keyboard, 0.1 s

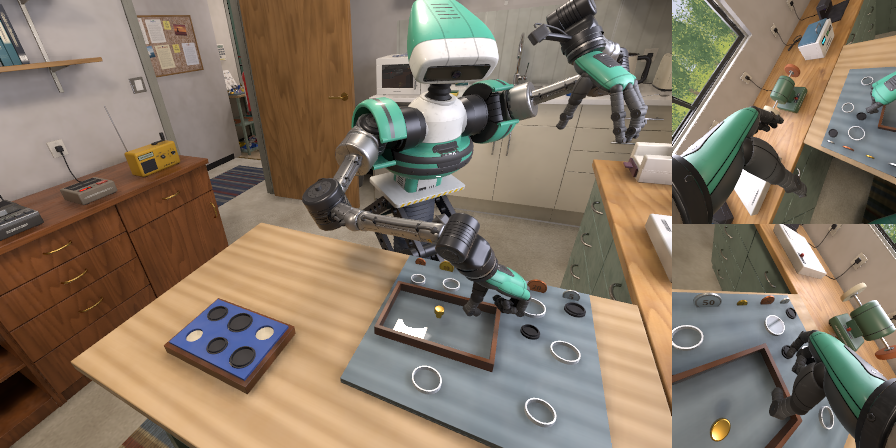R 269 498 484, -2 100 -2, 99 3 15, 35, tips 16 12 111, 15 81 112, 7 43 74, -10 40 66, -21 39 59. L 478 201 655, 0 100 0, -40 0 92, 96, tips 15 12 123, 21 -106 124, 4 -106 125, -13 -107 122, -28 -104 102. Base. Camera 564, -4 49 87, 100 8 0

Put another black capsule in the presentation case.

R> d18 f4 s2 q3 x1
